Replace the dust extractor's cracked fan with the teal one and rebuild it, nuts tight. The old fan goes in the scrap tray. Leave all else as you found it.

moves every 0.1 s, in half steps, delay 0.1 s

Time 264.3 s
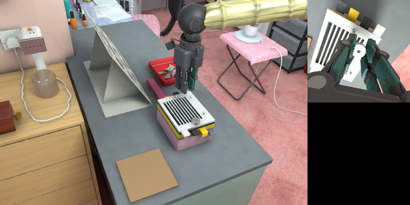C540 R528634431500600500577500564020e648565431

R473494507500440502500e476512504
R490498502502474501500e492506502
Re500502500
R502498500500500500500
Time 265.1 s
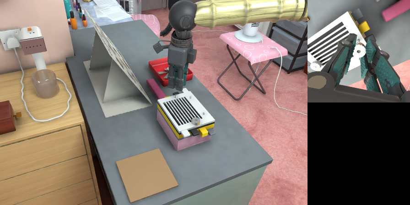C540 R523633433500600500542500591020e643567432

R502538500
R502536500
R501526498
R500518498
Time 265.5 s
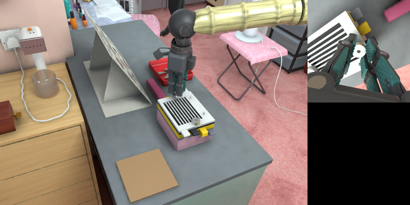C540 R523640433500600500542500591020e643570433

R500514498
R500514500
R500510500
hold
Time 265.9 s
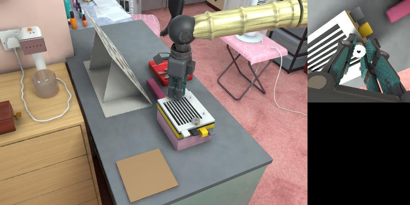C540 R523644433500600500542500591020e642571433

hold
R500500498500544500500e500498500
R500500498500586500500
R500500498500602500500e498480492
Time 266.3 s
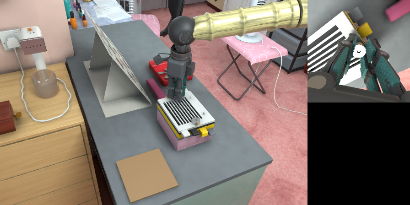C540 R523644433500600500553500585020e642571433

R500500498500602500500
R500500498498602500500
R500500498498604500500e495474489
R500500498498604500500
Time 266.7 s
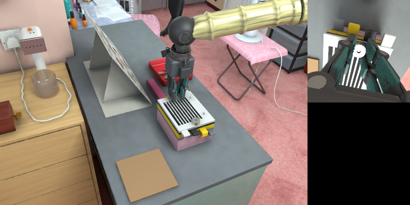C540 R523644433500600500597500523020e641565431

R500500498498604500500e493476489
R500500498500606500500
R500500498500608500500e490470484
R500500498498608500500
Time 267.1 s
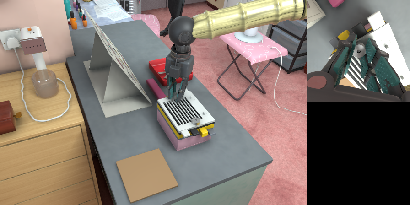C540 R523644433500600500585500447020e640559428

R500500498498608500500e489470482
R500500498500608498500
R500498498498608499500e485466479
R500498498498608500500
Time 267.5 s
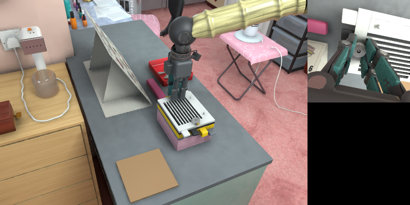C540 R523644433500600500520501402020e638551423

R500498498498610500500e482464476
R500498498498610500500
R498498499498612500500e478460470
R498498499498612499500
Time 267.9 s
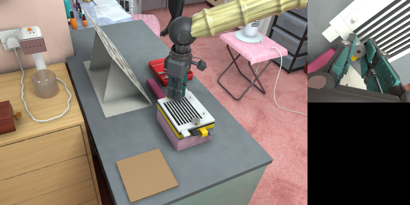C540 R523644433500600500442500419020e634543418

R498498499498614500500e472458461
R498498499500616500500
R498498499500616500500e464454453
R498498499500618500500
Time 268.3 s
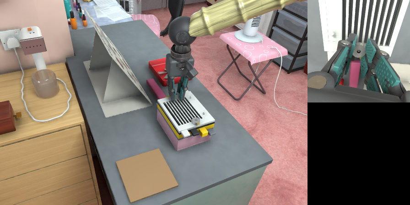C540 R523644433500600500400500490020e628533409

R498498499500620500500e456456445
R498498499500618498500
R498498499500608498515e451464444
R498498499500564500500
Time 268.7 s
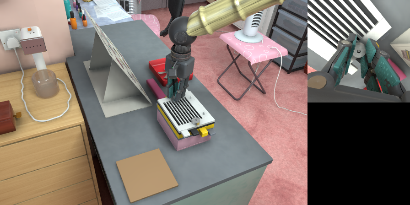C540 R523644433500600500430500572020e620524397

R500498498500522500500
hold
R500500500500488500500
R498498499500444500500
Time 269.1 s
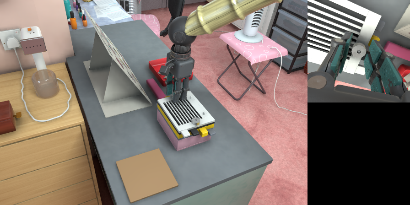C540 R523644433500600500454500589035e616521393

R500498500500402500500e541534552
R502500501500384500500e548544561
R500500502502382500500e547546559
R500500498502382500500
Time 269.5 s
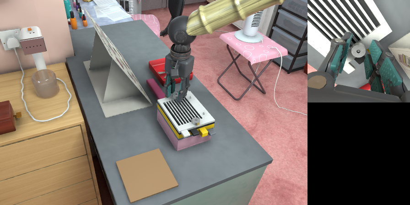C540 R523644433500600500417500555035e623527402

R500500498500382500500e537548551
R500500500500384500500
R500500500500388500500e531548542
R499500496500386500500
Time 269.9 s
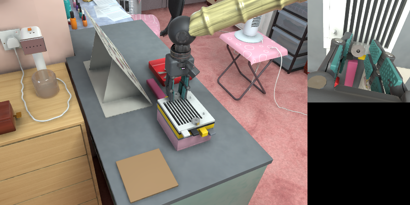C540 R523644433500600500408500461035e631537413

R500500498500388500500e523546536
R500500500500390500500
R500500500500392500500e519542528
R500500498500392500500
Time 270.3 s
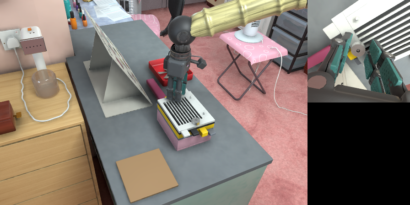C540 R523644433500600500469500405035e636547420

R500500500500394500500e514538523
R500500500500392502500
R500502500500392502500e513536521
R500500498500392500500
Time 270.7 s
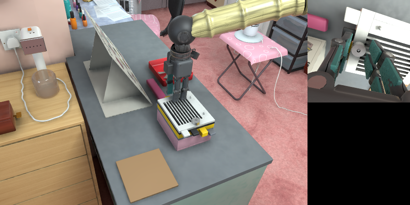C540 R523644433500600500547500412035e639555426

R500500498502392500500e506534517
R500500498502394500500
R500500500500394500500e508532515
R498498500500396500500
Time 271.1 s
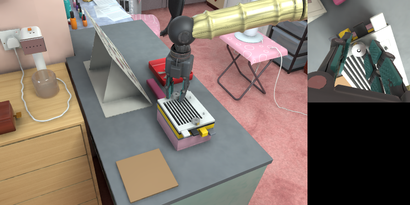C540 R523644433500600500596500474035e641562429

R500502500500398500500e507528513
R500500498500398500500
R500500500500398500500e505526511
R500498498500396502500
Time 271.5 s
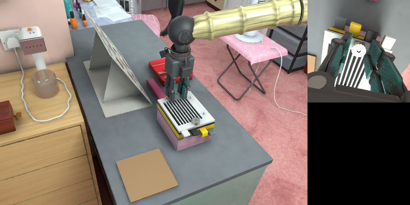C540 R523644433500600500587500549035e642568432

R500500498500410500500e506524509
R500500500500450500500
R500502500500484500465
hold
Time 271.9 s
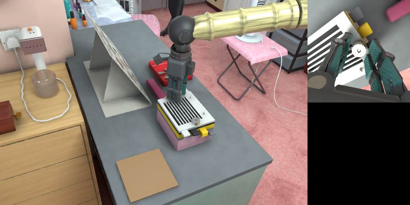C540 R523644433500600500543500590035e642572434

hold
hold
hold
hold
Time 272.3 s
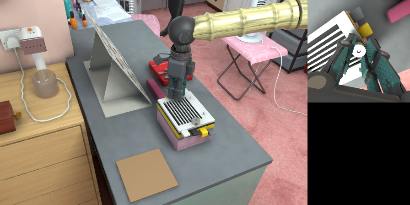C540 R523644433500600500542500591021e643572434

R500500498500544500500
R500500498500588500500e498480492
R500500498500602500500
R500500498500602500500e496478491
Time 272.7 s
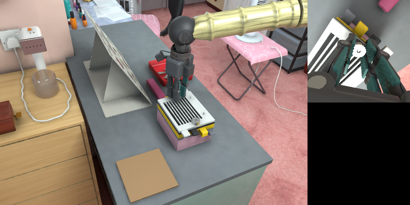C540 R523644433500600500575500566021e642570433

R500500498500604500500
R500500498498604500500e495474489
R500500498498602500500
R500500498498604500500e495476489
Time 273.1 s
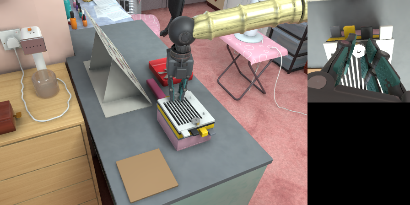C540 R523644433500600500600500494021e641564430

R500500498500608500500
R500500498498608500500e492472485
R500500498498608500500
R500498498498608500500e490470484
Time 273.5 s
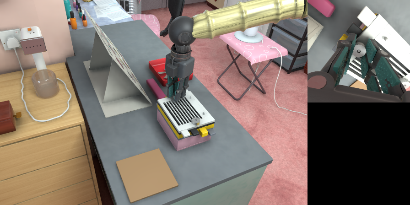C540 R523644433500600500565500424021e640558427

R500498498500606498500
R500498498498606499500e485468481
R500498498498608499500
R500498498498608500500e484464475
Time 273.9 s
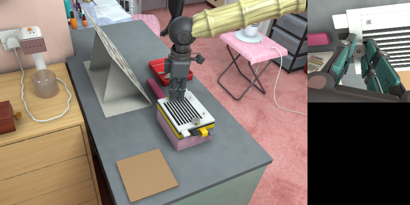C540 R523644433500600500490500401021e638551423

R500498498498608500500
R500498498498608500500e479462472
R500498498498610500500
R498498499498612500500e473458465
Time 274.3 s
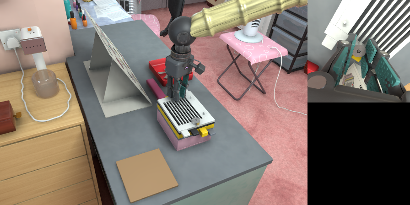C540 R523644433500600500421500439021e634542417

R498498499498614500500e472460461
R498498499498618500500e467456457
R498498499498618500500
R498498499500618500500e458454446
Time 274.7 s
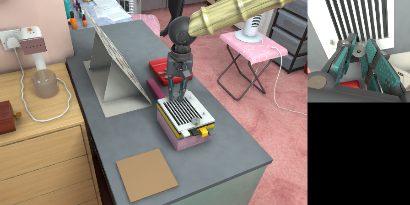C540 R523644433500600500402500522021e628532408

R498498499500618498500
R498498499500610498514e453462443
R498498499500570500500
R500498500500524500500
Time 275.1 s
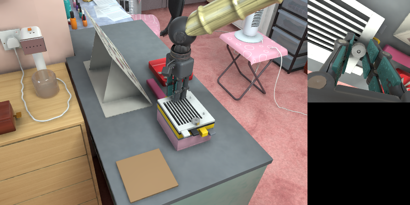C540 R523644433500600500450500586035e618523396

R502500500
R500500500500492498500
R500500498502450500500
R500498498502406500500e541532550
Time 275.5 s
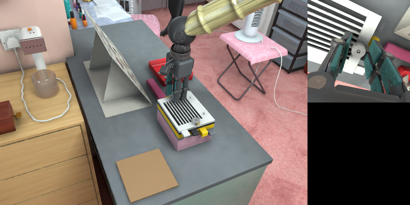C540 R523644433500600500447500585035e617522394

R502498501500386500500
R500500502500382500500e547548559
R500502498500380500500
R500500498500382500500e537550551
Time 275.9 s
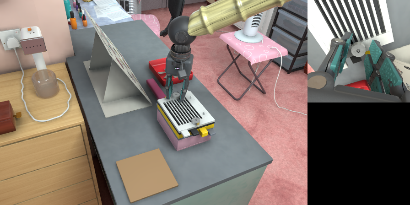C540 R523644433500600500401500516035e626530406

R500498500500386500500
R500500500500388500500e528548540
R500500498500388500500
R500500500500390500500e523544534
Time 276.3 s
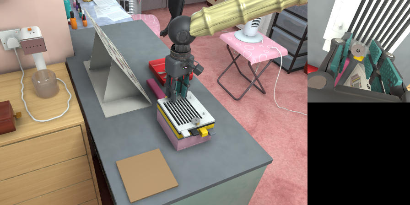C540 R523644433500600500424500435035e633540416

R500500500500392500500
R500502500500394500500e519542528
R500502498500394502500
R500500498500392502500e516538523
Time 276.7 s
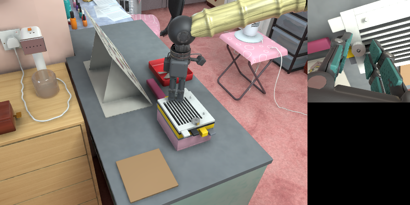C540 R523644433500600500494500400035e637549422

R500498498502392500500
R500500500502392500500e509536520
R500500498500392500500
R500502500500392500500e509536519
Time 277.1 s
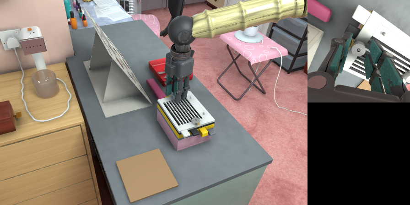C540 R523644433500600500561500421035e640557427

R500500500500392500500
R500500498500394500500e508532515
R500498498500396500500
R500500500500398500500
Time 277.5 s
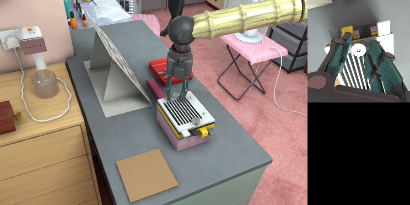C540 R523644433500600500600500499035e641564430

R500500500500398502500e507526511
R500500498500398502500
R500500500500396500500e505528511
R500500500502404500500
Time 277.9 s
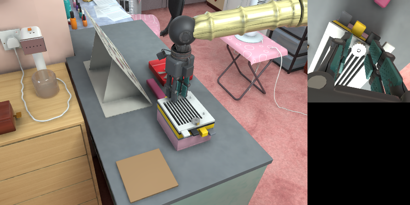C540 R523644433500600500572500569035e642569432

R500500500502440500500
R500500498500480500465
hold
hold
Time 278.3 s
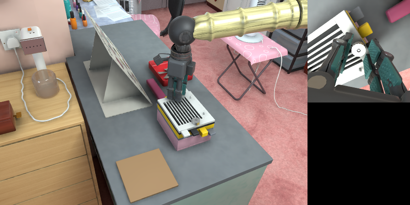C540 R523644433500600500542500591023e643572434

hold
hold
hold
R500500498500542500500e500496498
R500500498500586500500
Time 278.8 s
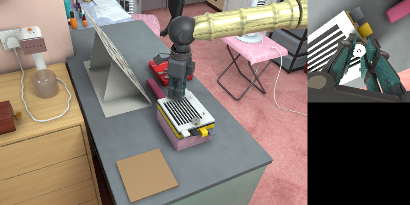C540 R523644433500600500546500589020e643572434

R500500498500602500500e498478492
R500500498500602500500
R500500498498602500500e496478491
R500500498498604500500
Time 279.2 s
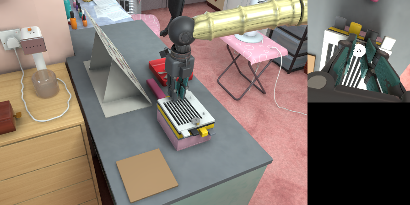C540 R523644433500600500595500533020e642567432

R500500498500604500500e495476489
R500500498500602500500
R500500498498602500500e493474487
R500500498498606500500e493474487
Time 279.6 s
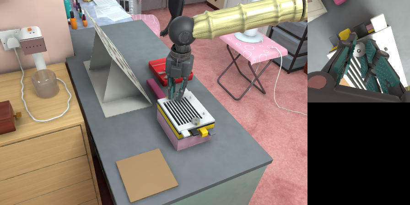C540 R523644433500600500590500457020e641562429

R500500498500608500500
R500500498500606498500e490468484
R500500498498606499500
R500500498498608500500e487466480
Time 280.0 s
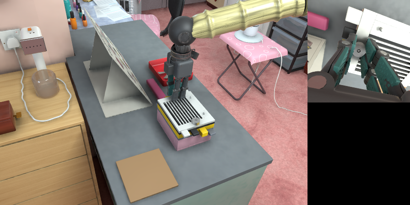C540 R523644433500600500532500405020e639555426

R500500498500610500500
R500500498500608498500e484464475
R500500498498608499500
R500500498498608500500e481462472
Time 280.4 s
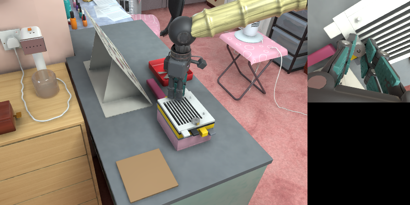C540 R523644433500600500453500412020e636547421

R500500498500610500500e478462470
R500498498500612500500
R498498499498614500500e470456462
R498498499498612500500
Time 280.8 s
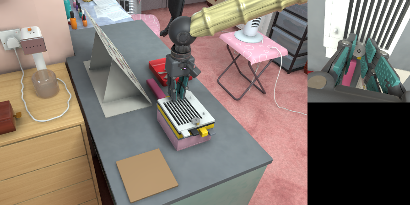C540 R523644433500600500403500475020e632538414

R498498499498614500500e464456453
R498498499500618498500e461456450
R498498499500618498500
R498498499500616500515e451456442
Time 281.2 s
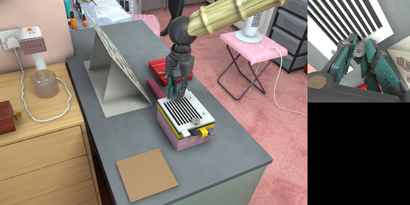C540 R523644433500600500419500558020e625529404

R498498499500578500500
R498498499500532498500
hold
R500500500500496500500
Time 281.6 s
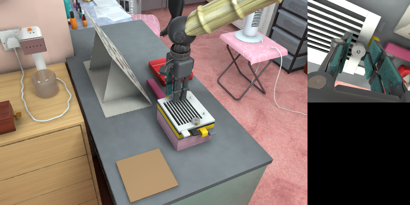C540 R523644433500600500454500589035e618523395

R500498498502458500500
R501498498502412500500e537532544
R502500501500388500500
R503502503500382500500e548550561
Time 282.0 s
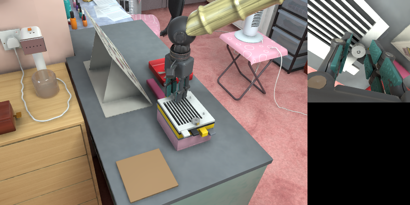C540 R523644433500600500421500561035e621525400

R498500499500384500500
R499500496500386500500e535548549
R500500500500386500500
R500500502500388500500e528548540
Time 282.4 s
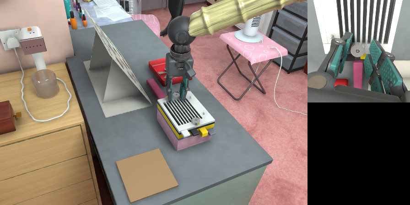C540 R523644433500600500402500478035e630536411

R500500500500390500500
R500500498500390500500e523544534
R500500498500392500500
R500500500500394500500e517540527
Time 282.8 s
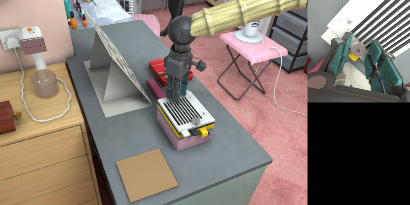C540 R523644433500600500451500413035e635545419

R500500498500392502500
R500500498500392502500e516538523
R500500498502392500500
R500502500502392500500e509536520
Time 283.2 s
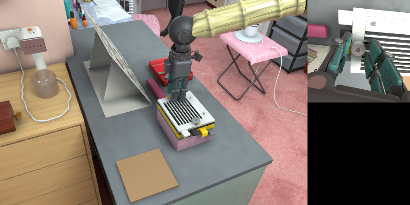C540 R523644433500600500529500404035e639554425

R500500500500394500500
R500500500500394500500e506534517
R500500500500396500500
R500500498500398500500e508530515
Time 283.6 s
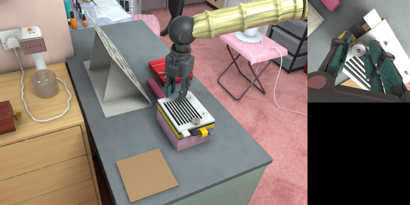C540 R523644433500600500589500454035e641561429

R500498498500398500500
R500500500500396500500e503528512
R500500500500396500500
R500502500500398502500e507528511
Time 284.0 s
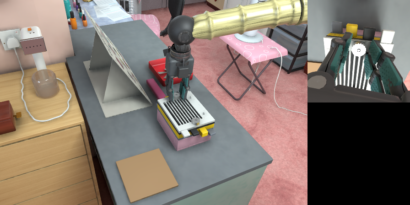C540 R523644433501600500595500530035e642567431

R500498498500398502500
R500500498502398500500e502524510
R498498499502424500500
R500502498500466500465
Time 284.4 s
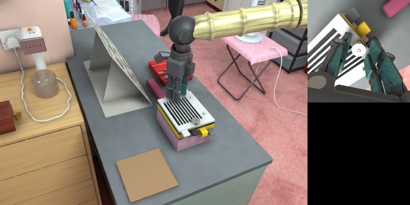C540 R523644433500600500550500587035e642572433

R502500500500492500500
hold
hold
hold
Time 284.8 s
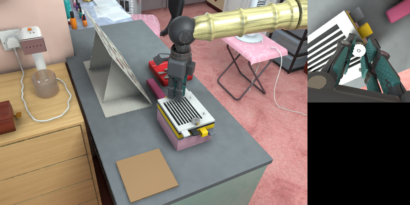C540 R523644433500600500542500591021e643573434

hold
R500500498500544500500
R500500498498586500500e497486495
R500500498498602500500
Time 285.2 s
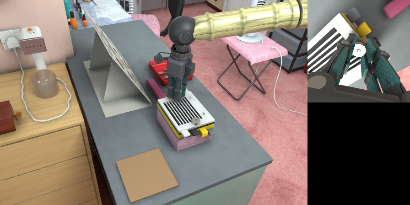C540 R523644433500600500561500579021e643572433

R500500498500604500500e496478491
R500500498500602500500
R500500498500602500500e496478491
R500500498500602498500
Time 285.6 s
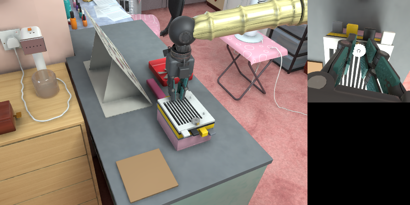C540 R523644433500600500599500514020e642567432

R500500498498602499500e493474487
R500500498498604500500
R500500498500606500500e493472487
R500500498500606498500
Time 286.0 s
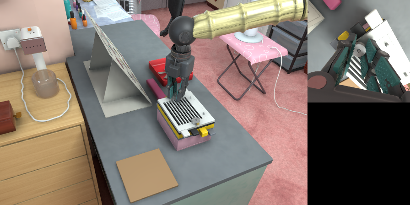C540 R523644433499600500580500440020e641561429

R500500498500606498500e490470484
R500500498500608500500
R500500498498608500500e487466480
R500500498498608499500e485466479
